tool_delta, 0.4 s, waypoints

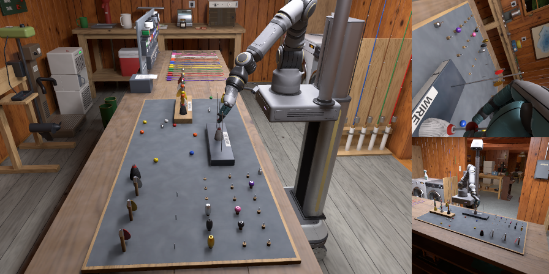R 52 420 936, -43 90 0, -19 -9 -98, 4, tips 13 27 104, 13 51 105, 5 37 58. Base. Camera 535, 0 46 89, 100 0 0

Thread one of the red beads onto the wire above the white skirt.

R507499519500501500503t500497500i500502500m500501500 B500500500
